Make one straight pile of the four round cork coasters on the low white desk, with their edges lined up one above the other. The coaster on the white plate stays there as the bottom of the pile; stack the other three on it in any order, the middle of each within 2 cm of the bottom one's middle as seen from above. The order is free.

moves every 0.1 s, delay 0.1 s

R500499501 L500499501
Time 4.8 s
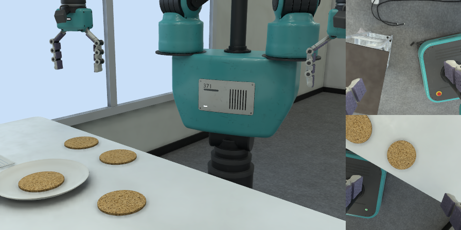C516 R437542511500600500408500540116e490410560 L590542448500600500408500540116e590410519

R501504500501500499500
R501512498503500499500
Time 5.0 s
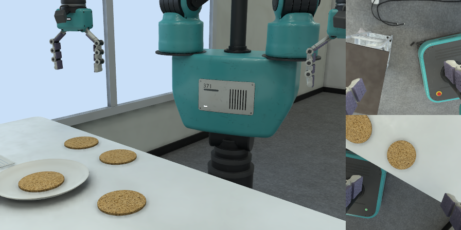C516 R437542511500600500408500540116e490410560 L590542449500600500408500540116e590410519

R501524496506500498500
R501534494509500497500
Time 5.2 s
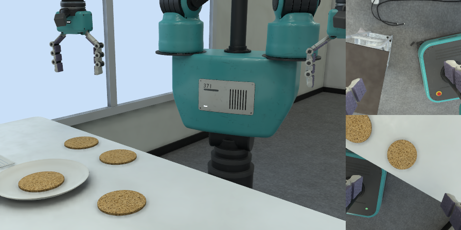C516 R437544511501600502408500540116e488411558 L590542449500600500408500540116e590410519

R501543494511500495500
R501549493511500495500
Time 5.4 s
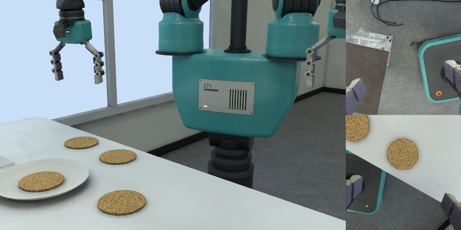C516 R437551509503600508408500540116e483414552 L590542449500600500408500540116e590410519

R501552493511500495500 L501498501
R501553494511500495500
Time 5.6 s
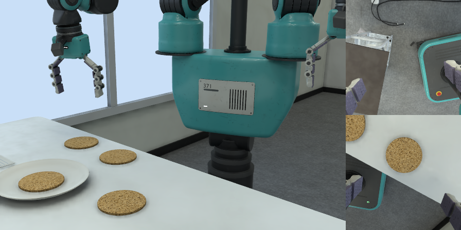C516 R437560508506599514408500540116e476420544 L589542448500600500408500540116e590410519

R502551495511500495500
R502547496511500495500
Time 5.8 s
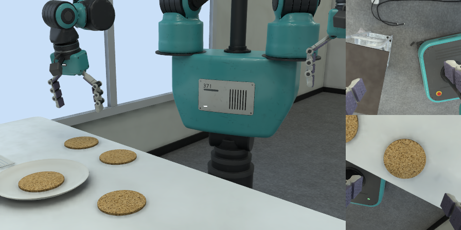C516 R437570507509597521408500540116e469428535 L590542449500600500408500540116e590410519

R501537498510500496500
R501527499507500497500
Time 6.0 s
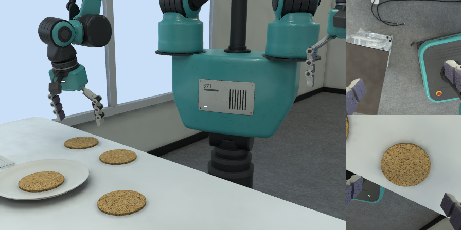C516 R438578506512595527408500540116e464437528 L590542449500600500408500540116e590410519

R500516500504500498500
R500507501
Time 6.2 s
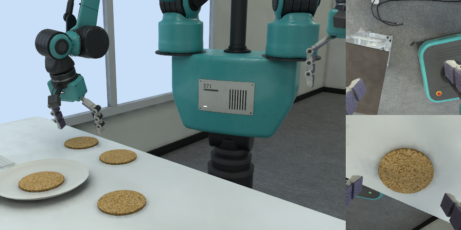C516 R438583506514594531408500540116e462443523 L590542449500600500408500540116e590410519

hold
hold
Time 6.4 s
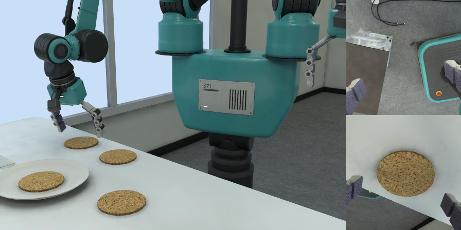C516 R438584506514594532408500540116e461446522 L590542449500600500408500540116e590410519

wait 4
R501497501
hold
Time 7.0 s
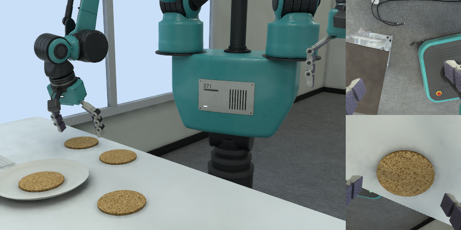C516 R438584506514594532408500540116e461446522 L590542449500600500408500540116e590410519

hold
hold
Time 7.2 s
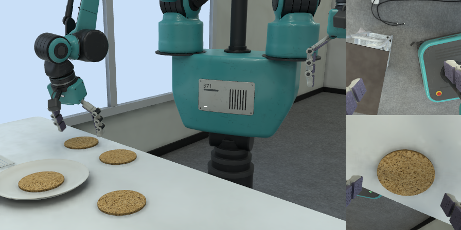C516 R438584506514594532408500540116e461445522 L590542449500600500408500540116e590410519

R500500500
R500507500
R500514501
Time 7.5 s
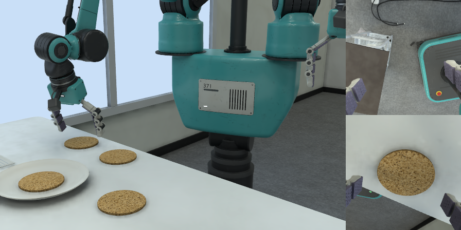C516 R438584506514594532408500540116e461445522 L590542449500600500408500540116e590410519

R500514501
R500510501
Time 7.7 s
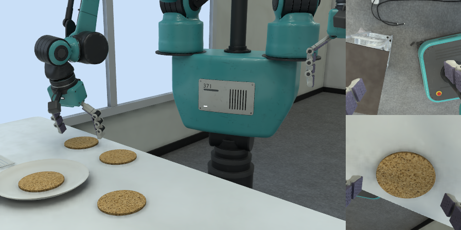C516 R438586506514594532408500540116e460447521 L590542449500600500408500540116e590410519

hold
hold
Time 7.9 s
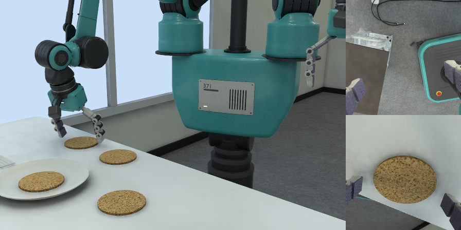C516 R438589506514594532408500540116e459449520 L590542449500600500408500540116e590410519

hold
R500498500500500500465
hold
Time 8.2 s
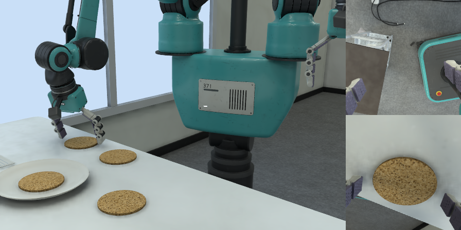C516 R438589506514594532408500540116e459450520 L590542449500600500408500540116e590410519

hold
R501499501
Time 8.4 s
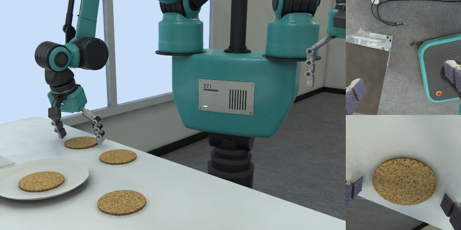C516 R438589506514594532408500540113e459450520 L590542449500600500408500540116e590410519

R501499501
hold
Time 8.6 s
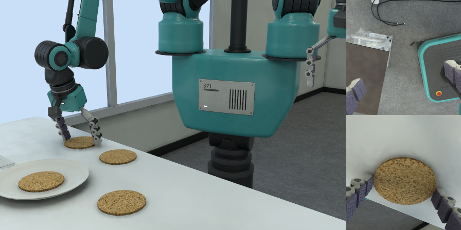C516 R438589506514594532408500540092e459449520 L590542449500600500408500540116e590410519

R500496501500500500500
R500489501
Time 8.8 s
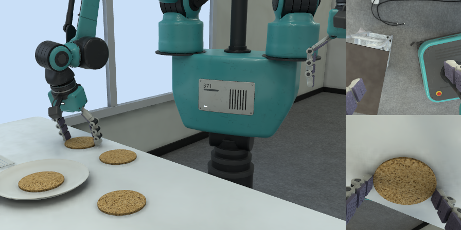C516 R438589506514594532408500540092e459449520 L590542449500600500408500540116e590410519

R500478497
R500467489
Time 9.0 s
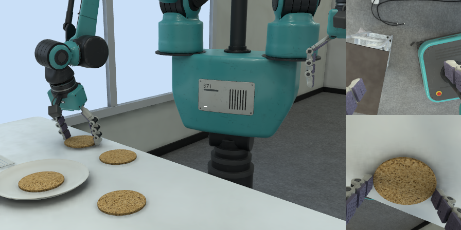C516 R438587506514594532408500540092e459449521 L590542449500600500408500540116e590410519

R499466476
R497473460
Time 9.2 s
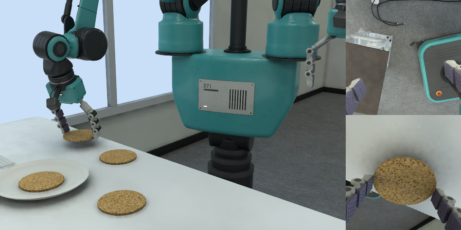C516 R437581504514594532408500540092e461445522 L590542449500600500408500540116e590410519

R496484447
R495493439 L500499500
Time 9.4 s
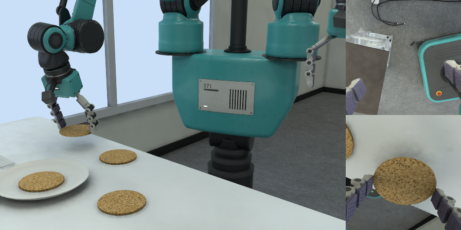C516 R437577496514593533408500540092e464442522 L590542449500600500408500540116e590410519

R495497438
R495499438
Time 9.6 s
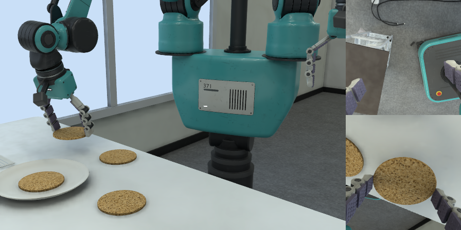C516 R436576488514593533408500540092e466444519 L590542449500600500408500540116e590410519

R495499438
R495499437
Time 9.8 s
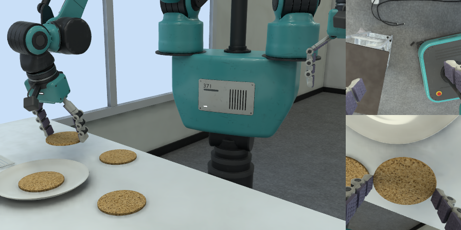C516 R434576475514593533408500540092e466448516 L590542448500600500408500540116e590410519

R495500437
R496500437
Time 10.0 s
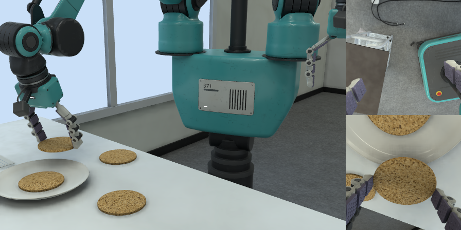C516 R433576464514593533408500540092e467453512 L590542448500600500408500540116e590410519

R496504442
R497509451
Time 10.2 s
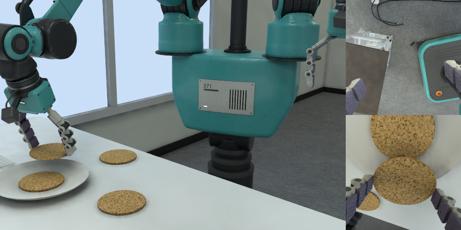C516 R432576453514593533408500540092e467460508 L590542448500600500408500540116e590410519

R497514465
R498517479
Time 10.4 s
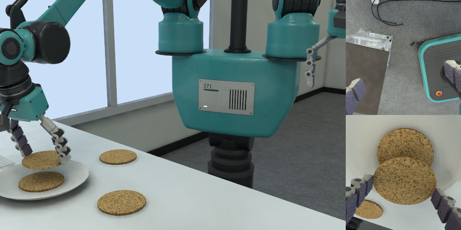C516 R431578444514593533408500540092e467468504 L590542448500600500408500540116e590410519

R499514490
hold
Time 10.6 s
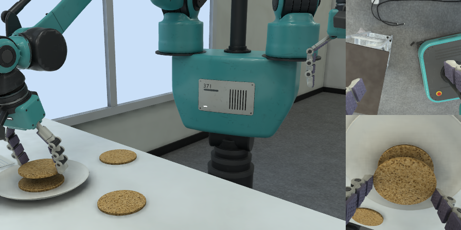C516 R431581441514593533408500540092e467474502 L590542448500600500408500540116e590410519

hold
hold
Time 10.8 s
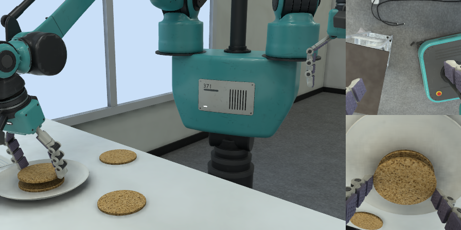C516 R431582440514594533408500540092e467476502 L590542448500600500408500540116e590409519

hold
R500504500
R500508500
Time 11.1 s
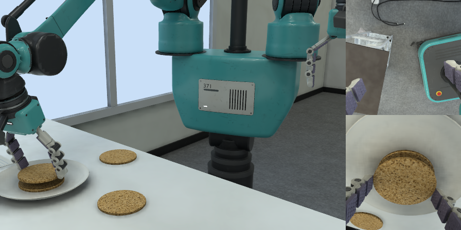C516 R431582440514594532408500540092e467476502 L590542449500600500408500540116e590409519

R500509500
R500506500500500500524
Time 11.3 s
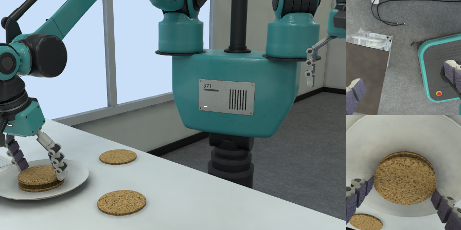C516 R431584440514594532408500540092e467478501 L590542449500600500408500540116e590410519

hold
hold
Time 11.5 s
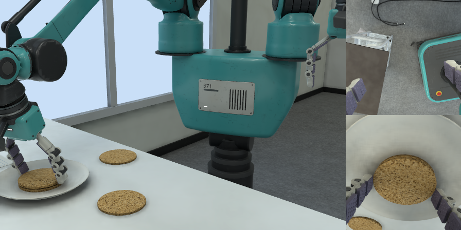C516 R431585440514594532408500540092e467479501 L590542448500600500408500540116e590410519

hold
hold
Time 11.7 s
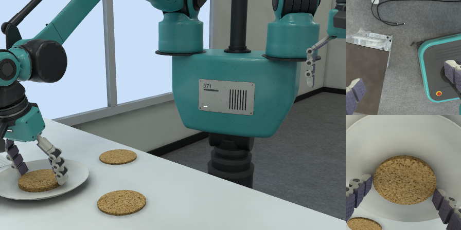C516 R431586440514594532408500540102e467479501 L590542448500600500408500540116e590410519

hold
R501497501
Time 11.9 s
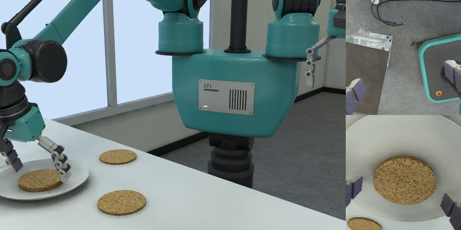C516 R431586440514594532408500540116e467479501 L590542449500600500408500540116e590410519

R502489503
R505480507
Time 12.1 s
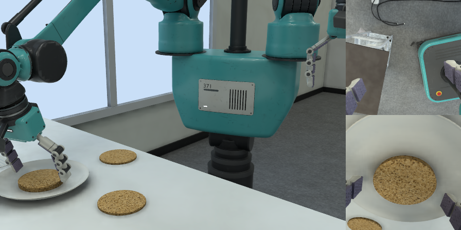C516 R431586440514594532408500540116e467479501 L590542448500600500408500540116e590410519

R514474517499500500500
R524474528498500501500
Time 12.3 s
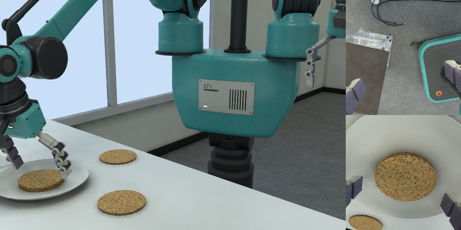C516 R431583441514594532408500540116e467476502 L590542448500600500408500540116e590410519

R534481539497500501500
R540488546496500502500
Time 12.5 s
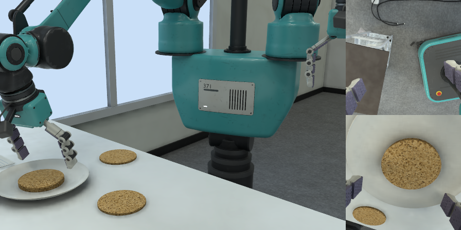C516 R435579444514594531408500540116e469467504 L590542448500600500408500540116e590410519

R543495549496500501500
R544497551496500501500
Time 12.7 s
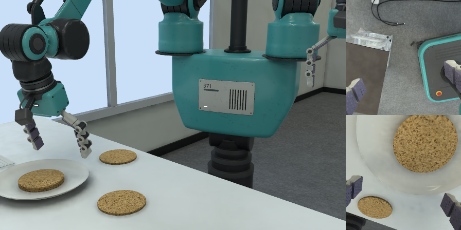C516 R442576452512595529408500540116e472457507 L590542449500600500408500540116e590410519

R545499551497500501500
R543501550497500501500
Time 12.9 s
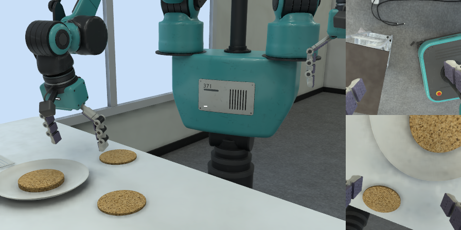C516 R450576460511596526408500540116e475449510 L590542449500600500408500540116e590410519

R539509545497500501500
R532516537496500501500
